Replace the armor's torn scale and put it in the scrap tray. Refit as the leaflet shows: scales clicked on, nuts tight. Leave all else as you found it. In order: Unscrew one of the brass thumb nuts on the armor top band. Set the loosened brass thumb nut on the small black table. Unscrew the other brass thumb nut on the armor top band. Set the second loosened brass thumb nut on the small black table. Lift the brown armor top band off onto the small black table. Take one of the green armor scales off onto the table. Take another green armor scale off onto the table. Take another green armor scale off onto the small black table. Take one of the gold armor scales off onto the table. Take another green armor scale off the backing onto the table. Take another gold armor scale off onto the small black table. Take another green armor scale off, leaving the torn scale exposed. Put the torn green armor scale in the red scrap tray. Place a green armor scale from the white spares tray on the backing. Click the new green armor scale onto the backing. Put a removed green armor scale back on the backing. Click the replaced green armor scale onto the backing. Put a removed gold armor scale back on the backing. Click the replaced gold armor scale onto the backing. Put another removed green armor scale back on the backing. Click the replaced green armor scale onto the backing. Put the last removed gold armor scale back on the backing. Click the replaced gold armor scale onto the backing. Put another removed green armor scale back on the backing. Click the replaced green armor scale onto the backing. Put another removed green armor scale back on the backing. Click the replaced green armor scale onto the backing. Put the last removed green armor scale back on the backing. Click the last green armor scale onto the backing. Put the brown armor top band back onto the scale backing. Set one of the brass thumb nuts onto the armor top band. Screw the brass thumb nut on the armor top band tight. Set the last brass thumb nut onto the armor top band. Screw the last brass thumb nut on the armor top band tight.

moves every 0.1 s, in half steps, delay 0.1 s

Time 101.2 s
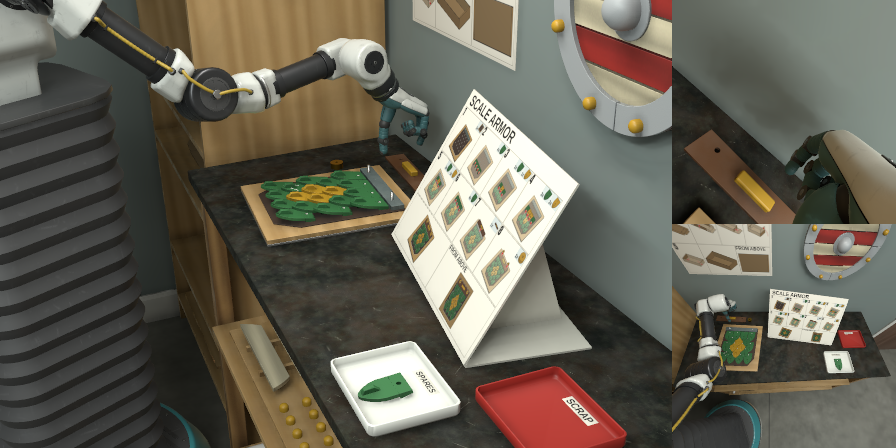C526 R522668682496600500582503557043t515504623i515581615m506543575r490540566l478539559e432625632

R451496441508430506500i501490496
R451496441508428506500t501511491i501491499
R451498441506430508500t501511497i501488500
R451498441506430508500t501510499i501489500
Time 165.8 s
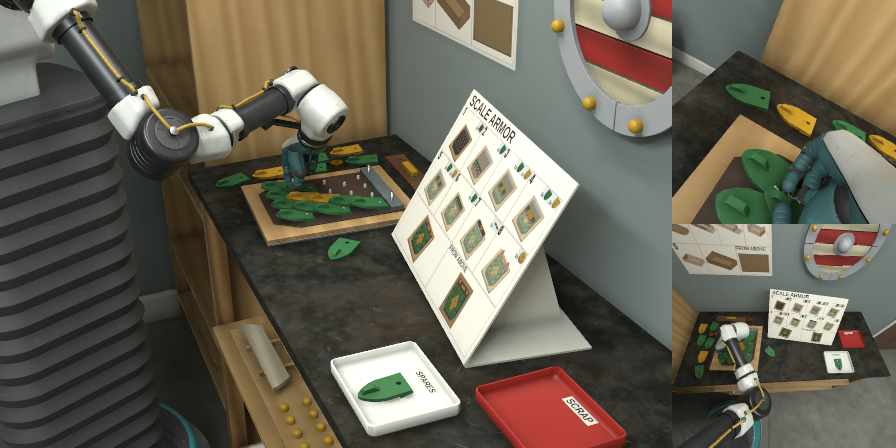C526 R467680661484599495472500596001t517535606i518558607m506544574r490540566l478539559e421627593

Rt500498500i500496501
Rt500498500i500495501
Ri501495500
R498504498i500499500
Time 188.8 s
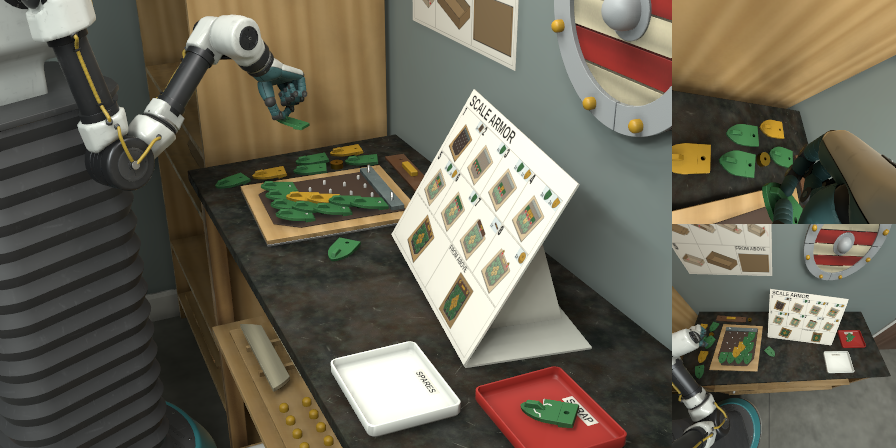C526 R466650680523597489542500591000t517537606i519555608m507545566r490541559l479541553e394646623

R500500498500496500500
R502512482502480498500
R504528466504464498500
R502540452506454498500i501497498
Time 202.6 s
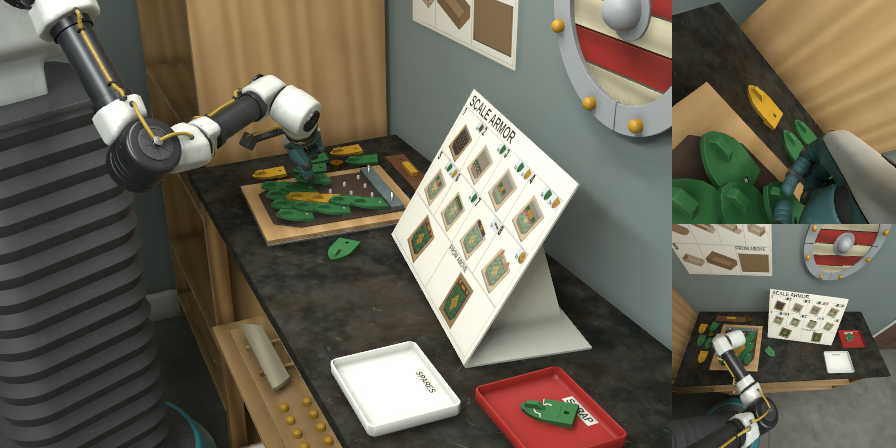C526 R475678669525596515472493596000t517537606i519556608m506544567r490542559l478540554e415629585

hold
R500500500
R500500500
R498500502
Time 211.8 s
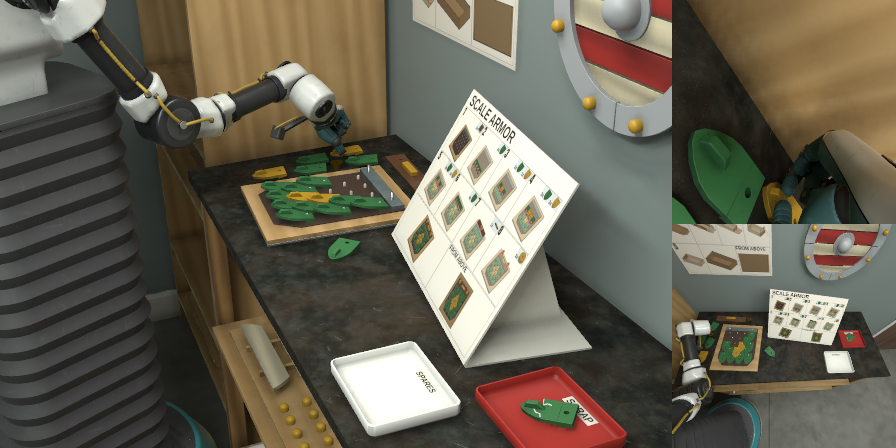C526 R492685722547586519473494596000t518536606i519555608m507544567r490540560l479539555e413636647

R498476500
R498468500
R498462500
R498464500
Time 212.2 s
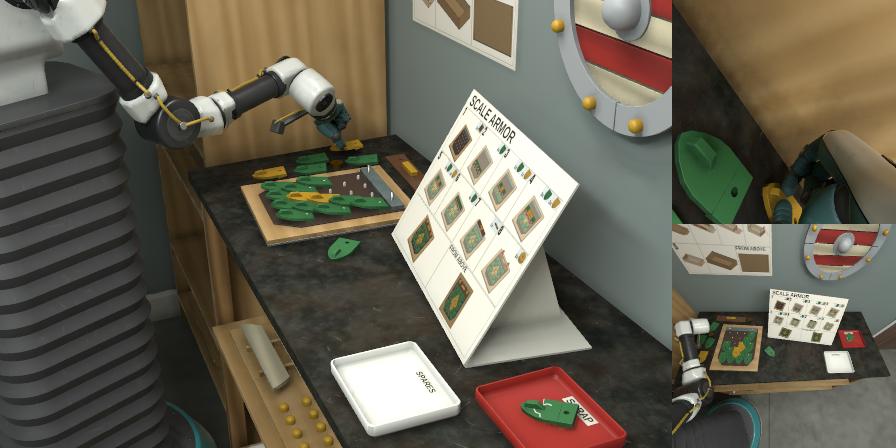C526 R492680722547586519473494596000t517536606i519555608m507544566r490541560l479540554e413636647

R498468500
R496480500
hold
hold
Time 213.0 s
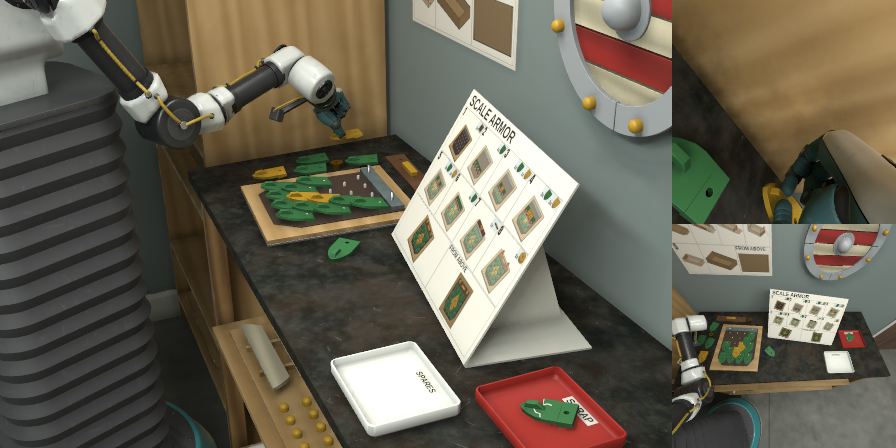C526 R492675722547586519473494596000t517536606i519555608m507544566r490541560l479540554e413637646

R484478432500500508500
R480482408498500510500i501497498m500500501
R478486394498500510500t501503499i501496498r500501499
R478488392498498512500t501504499m500500499r500501498l500501499
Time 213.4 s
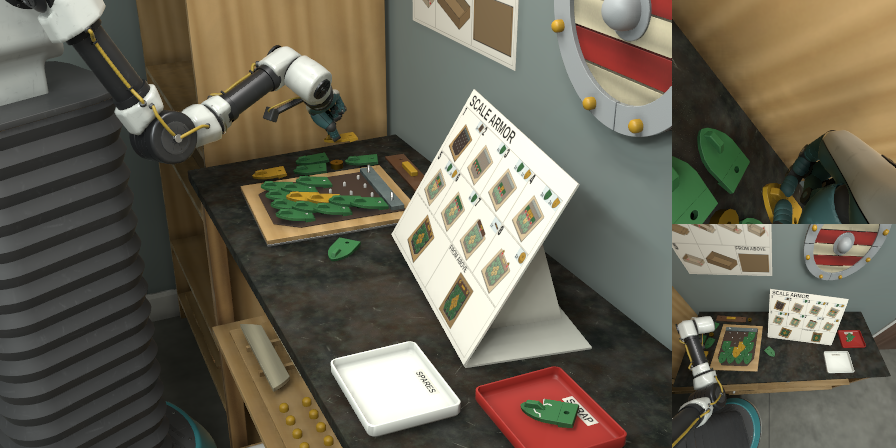C526 R489672708542589518474493596000t517536606i519555608m507544566r490541560l479540554e412639635

R478490390498498512500t501505498i501495498m500501498l500501498
R478490392498498512500m500500497r500501498
R476492390498500512500t501506497i501494497m500501498r500501498l500501498
R476492392498500514500
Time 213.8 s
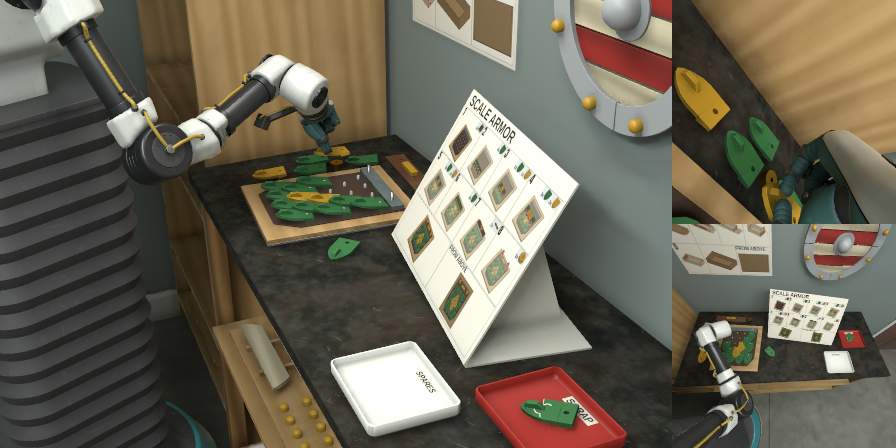C526 R484670682534592517474492596000t518537606i519554608m507544564r490542557l478541552e416635601

R476496392498498514500m500501499
R480500396500498512500
R482510416500498510500
R488524450498500506500
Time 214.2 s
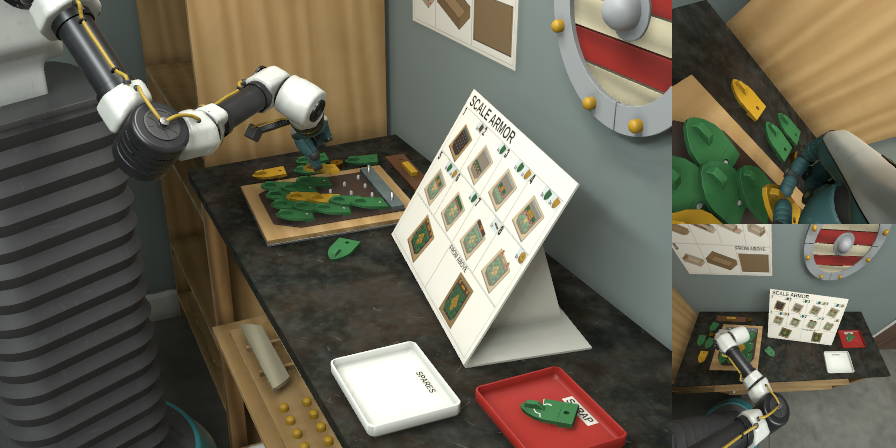C526 R479671663527595517473490596000t518537606i519554608m507545563r490543556l478542551e420620578

R494530480498500504500t500505498r499501499
R498522496t500503499i500497499r499500500
R500508502m500499502r500500501l501499501
Rr500499502l501499502
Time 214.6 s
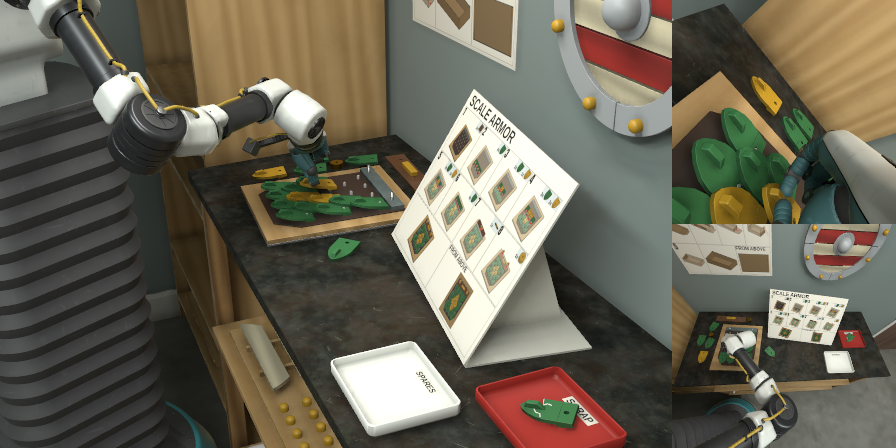C526 R478676658525595516473490596000t517536606i519554608m507545563r490543556l478542551e420615573

Rm500499503r500499502
Rr500499502
hold
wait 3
R500498504
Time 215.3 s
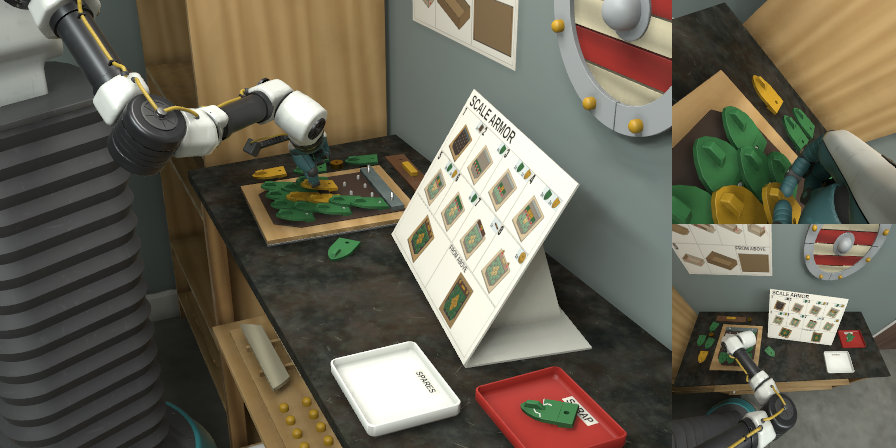C526 R478676658525595516473490596000t517536606i519555609m507544566r490542559l479541553e420615573

hold
hold
hold
R498500502
R498502502
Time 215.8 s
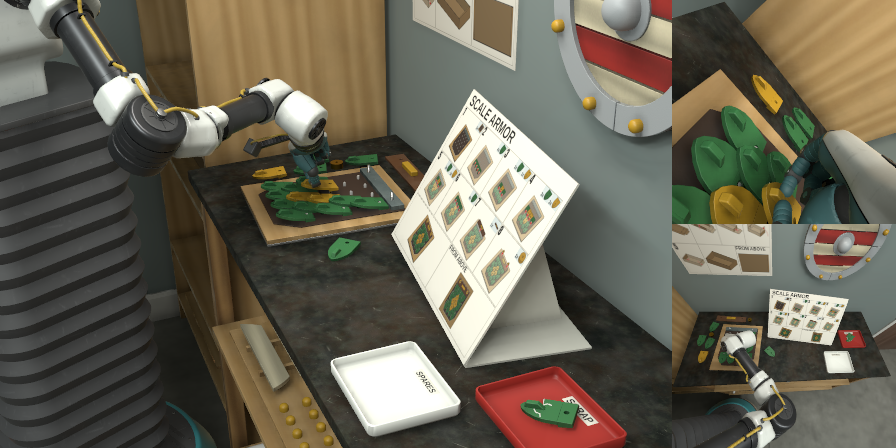C526 R479676659525595516473490596000t517536606i519555609m507544566r490542559l479541553e420616573

R498504502
hold
R498502502
hold
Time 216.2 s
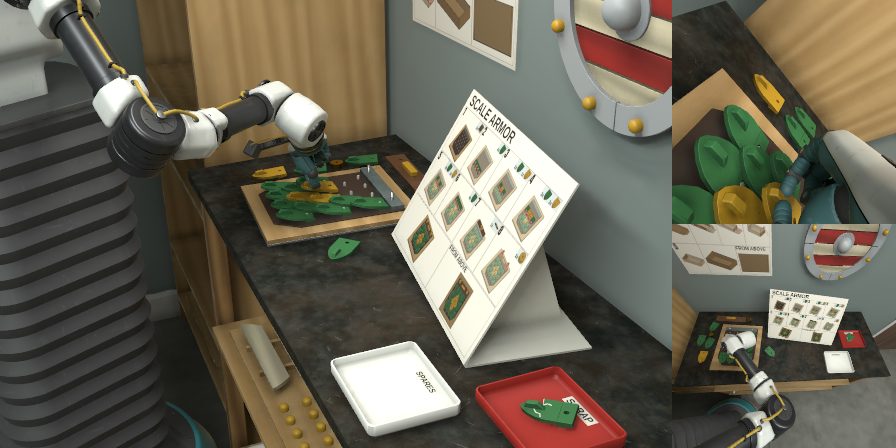C526 R478677659525595516473490596000t517536607i519555609m507544566r490542559l479541553e420617574

R500502502
hold
R500502500
hold
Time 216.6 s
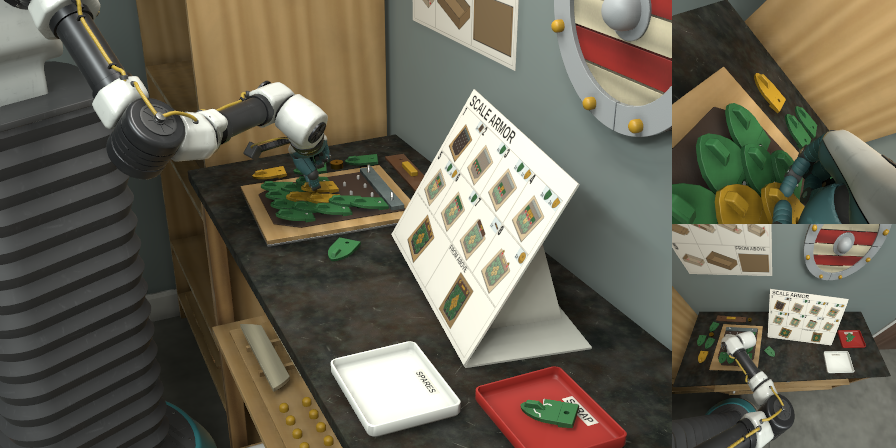C526 R478678659525595516473490596000t517536607i519555609m507544566r490542559l479541553e419617574

R498502502
Rt501503499l500500501
Rm500500501
R500500502
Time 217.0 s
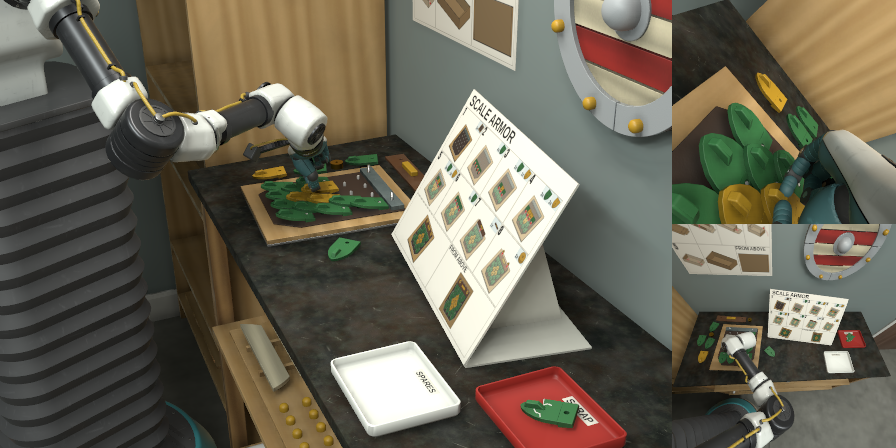C526 R478678659525595516473490596000t517536607i519555609m507544566r490542559l479541553e419618574

hold
R500500502
Rt501504498i501496497m500500499l501500499
Rt501505498i501495497m500500498r500501499
Rm500500497r500501498l500500498
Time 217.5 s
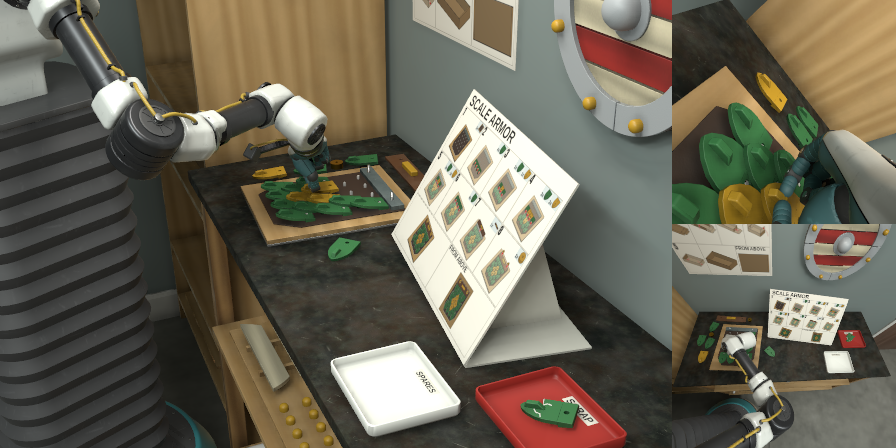C526 R478678659525595516473490596000t518536606i519555608m507544567r490542559l478541554e419618574

R500500502t501506497i501494496r500501498
Rt500507497i501493496m500501498r500501498l500501498
R500496502
R500490504
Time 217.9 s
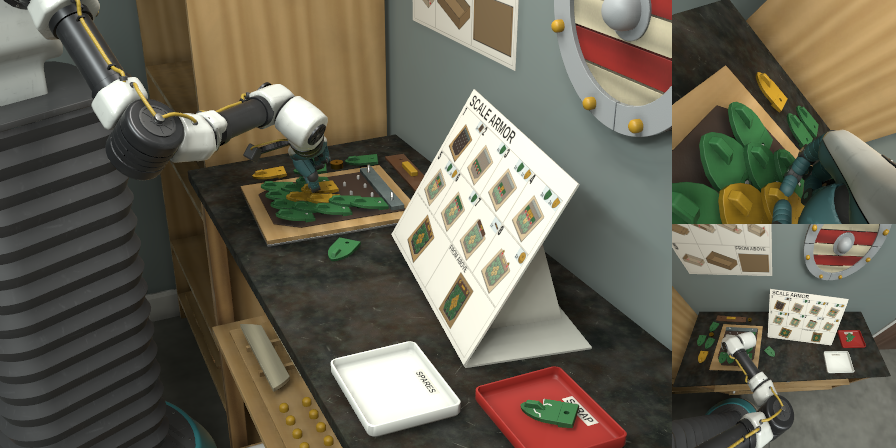C526 R478678658525595516473490596000t518536606i519555608m507545564r490543557l478542551e419618574

R500488504t501505498i501494497
Rt501503499i501496498
R498494502m500499501r500499501l500499501
Rm500499502r500499502l500499502
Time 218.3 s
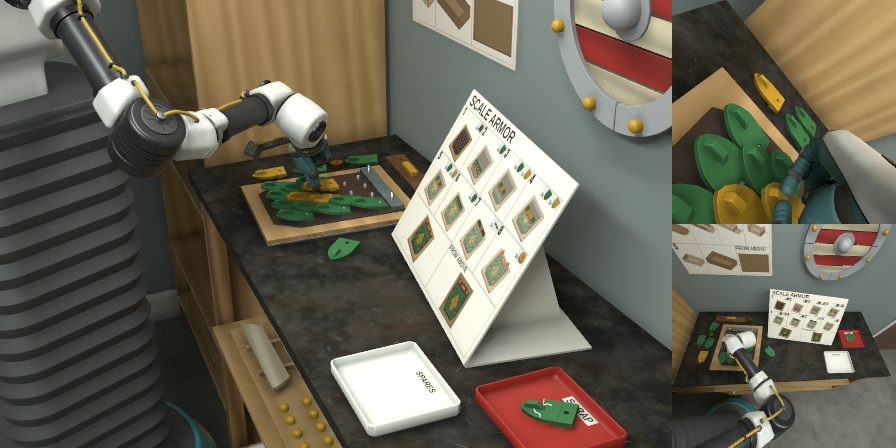C526 R479677659525595516473490596000t518536606i519555608m507545563r490543557l478542551e420617574

Rm500499503
hold
R498496500498500504500
R498496500496500508500
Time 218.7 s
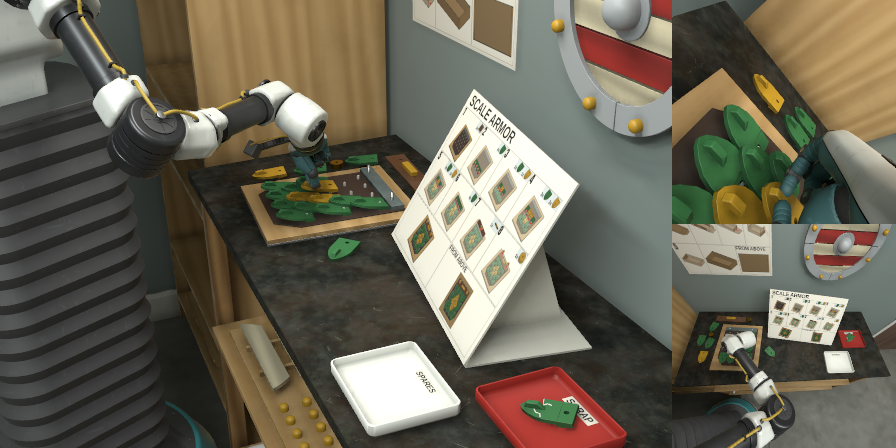C526 R478677659524596516474491596000t518536607i519555608m507544566r490542558l478541553e420617574

hold
R498500502498500504500
R498502502
R498502502
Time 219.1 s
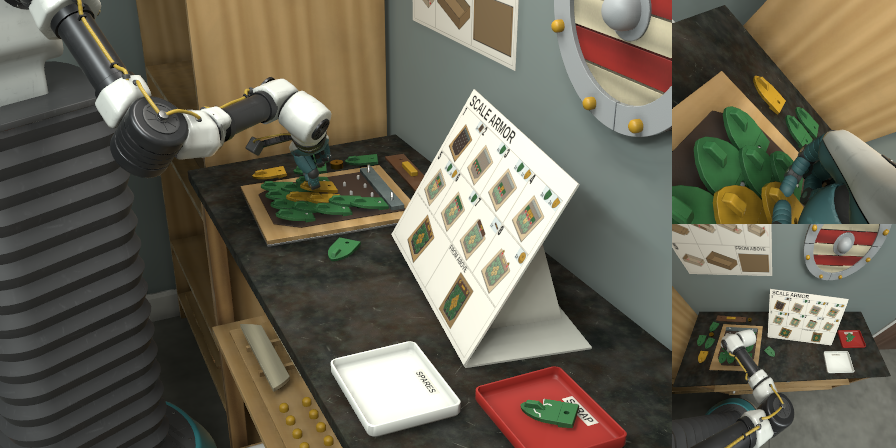C526 R478677658521597515474491596000t518536607i519555608m507544566r490542558l478541553e421617575

R498502502
hold
R500500502
R502500502
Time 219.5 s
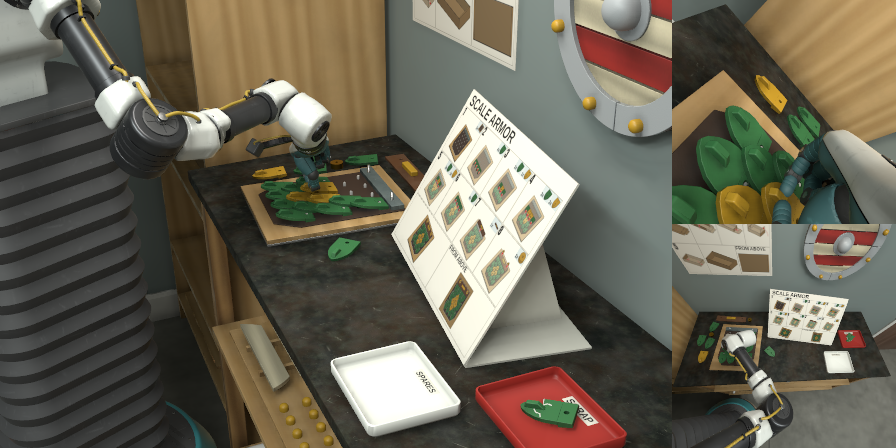C526 R478678658521597515474491596000t518536607i519555608m507544566r490542558l478541553e420618575

R498500502
R496500504
hold
R500500502
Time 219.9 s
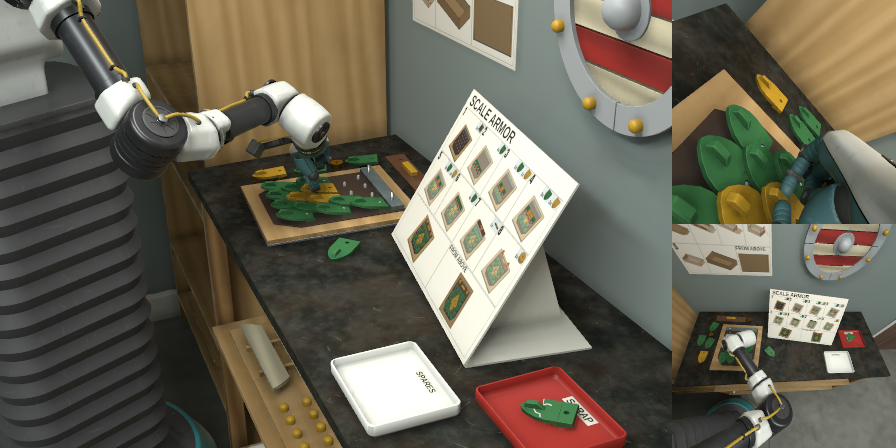C526 R478678659521597515474491596000t518536607i519555608m507544566r490542558l478541553e420619576

hold
hold
R498498502
hold
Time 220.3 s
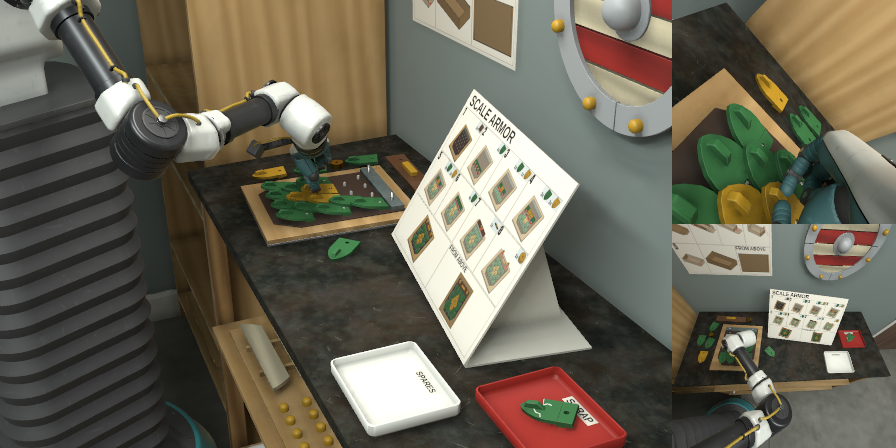C526 R478679659521597515474491596000t518536607i519555608m507544566r490542558l478541553e420619576

hold
Rt500502499i500498499
Rt501500500i500499500
Rt500498500i500502500
Rt500497500i500503500
Rt500497500
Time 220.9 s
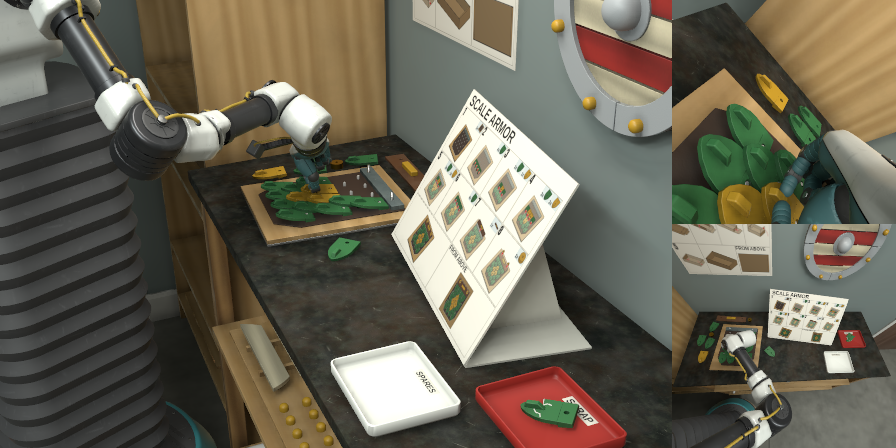C526 R478679659521597515474491596000t518535607i519555609m507544566r490542558l478541553e420619576

Ri500502500
Rt500501500i500503500m500500504r500500502l501499502
hold
R498494502l500499502
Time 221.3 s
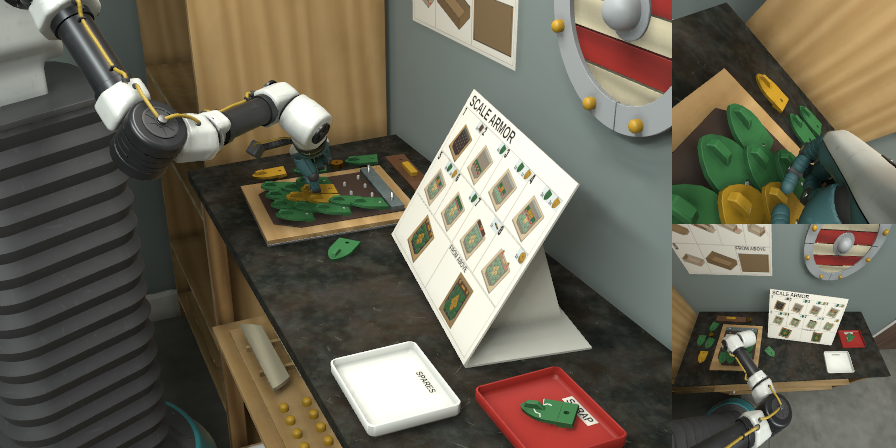C526 R478679659521597515474491596004t518532607i519559608m507544567r490542559l478541553e420619576

R498486502m500500501r500499502l500500502
R502482500494500498500m500500501r500500502l500500502
R510482500482502494500m500500503r500500502
R520484498474504490500r500500502l500500502
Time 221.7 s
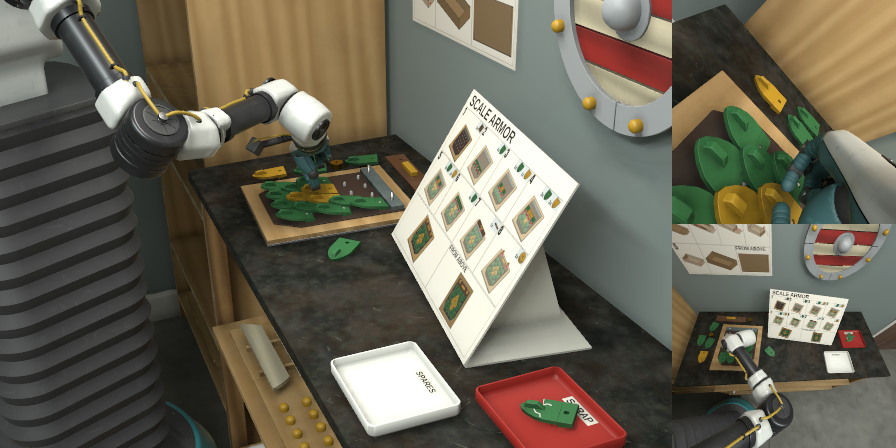C526 R479677658521597512474494596003t518534607i519560608m507544571r490542562l478540556e421619576

R532490494470506488500m499500503
R538500492468504488500r499500502l500500502
R538508492468504490500r500500502
R528514494476504492500
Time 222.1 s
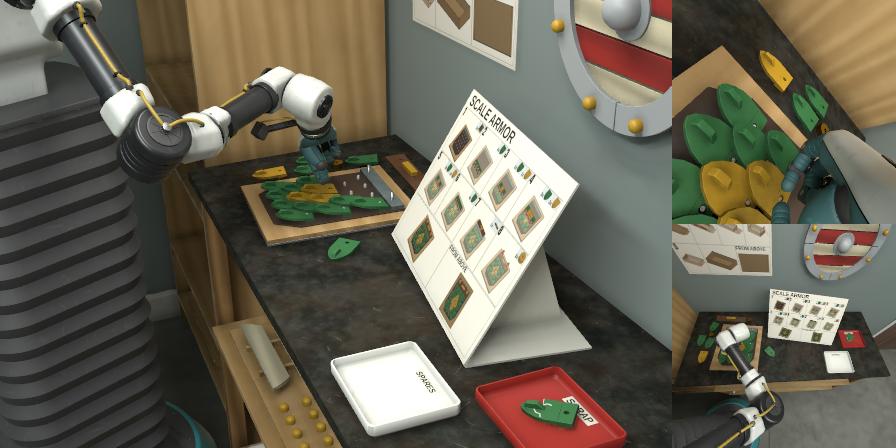C526 R485676656528596494477513596003t518534607i519561608m506544574r490542564l478540558e420624584

R512518496486502494500r500499501l501499501
R500518498
R496514500r500499501
R498512500500500500500i499500500
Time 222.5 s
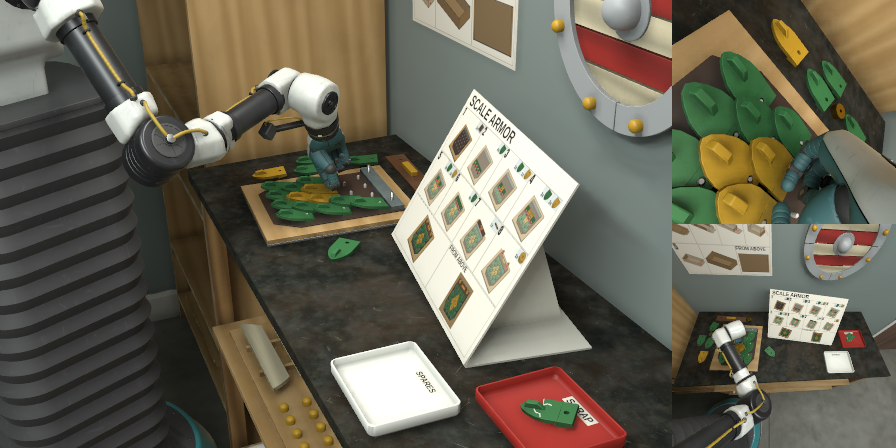C526 R489679655532593482479525595003t518534607i519560608m506544574r490541566l479539560e419630593

R498516500i499500500
R498518498i499501501
R500518498i499502502
R500518496i499503503
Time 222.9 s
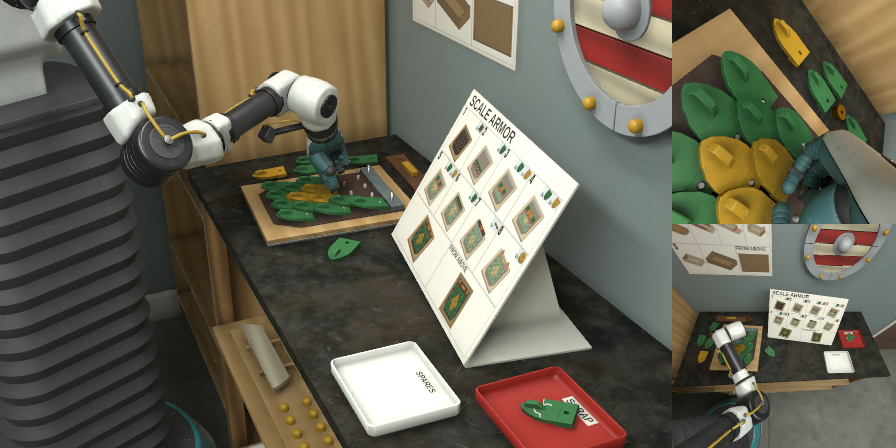C526 R489680655532593483479524595001t518534607i519557606m506544574r490540566l479539560e419631593

Ri499504504
R498510494i498505504
R498500494i498506504
R498484496
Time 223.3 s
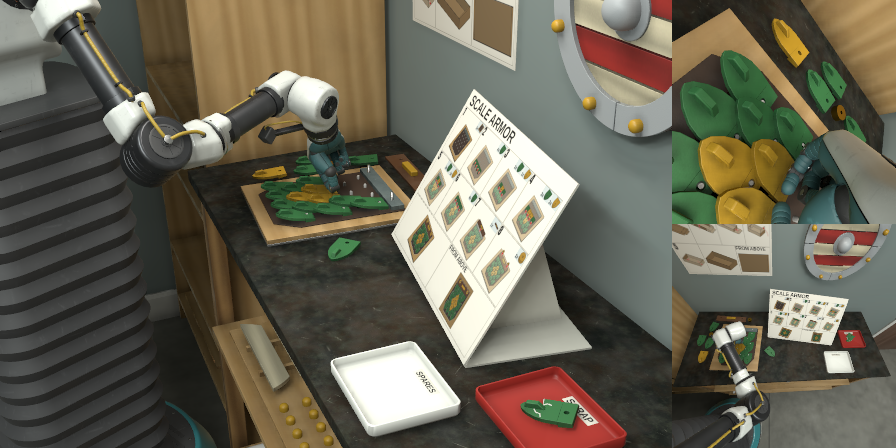C526 R489680655532593484479524595001t518534607i519557606m506544574r490540566l479539560e419631593

R498466500i499505503
R498462502i500501501
R498476502i500498499
Ri501497498
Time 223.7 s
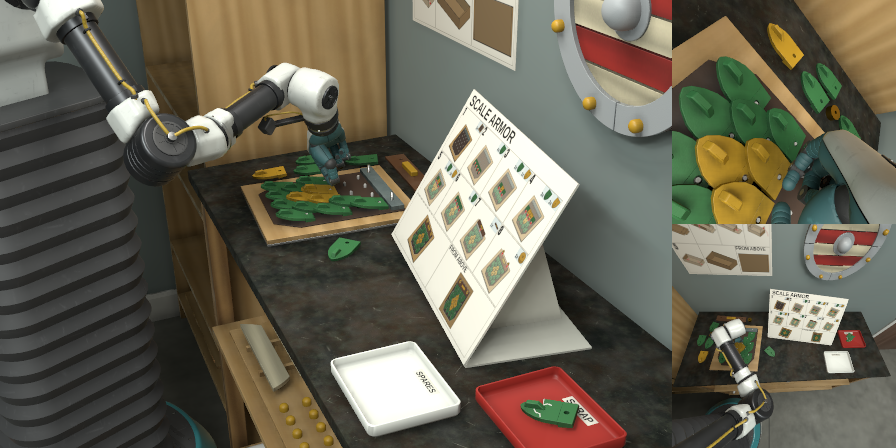C526 R489675654532593482479525595004t518534607i518563610m506544574r490540566l479539560e421628591

hold
hold
R494488514502500500500
R490480530506500498500
